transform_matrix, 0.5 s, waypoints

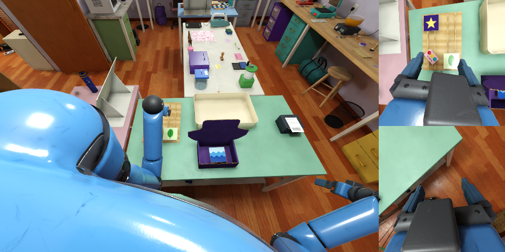R 488 -460 174, 42 0 -91, 0 -100 0, 94. L 447 397 259, 45 34 -83, 31 -93 -22, 88. Base. Head 28 56. Camera 93 33 838, 49 26 -83, 47 -88 0
right matrix: 0.905 -0.001 0.425 0.488 -0.001 -1.000 -0.002 -0.460 0.425 0.001 -0.905 0.174; gripper: 0.094
left matrix: 0.840 0.309 0.447 0.447 0.159 -0.926 0.342 0.397 0.519 -0.216 -0.827 0.259; gripper: 0.088
base: 0.000 0.000 0.000
head: 0.486 0.980

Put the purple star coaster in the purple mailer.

right matrix: 0.906 -0.001 0.424 0.488 -0.001 -1.000 -0.002 -0.460 0.424 0.002 -0.906 0.174
left matrix: 0.811 0.360 0.460 0.524 0.201 -0.911 0.359 0.548 0.549 -0.199 -0.812 0.222
head: 0.483 0.980
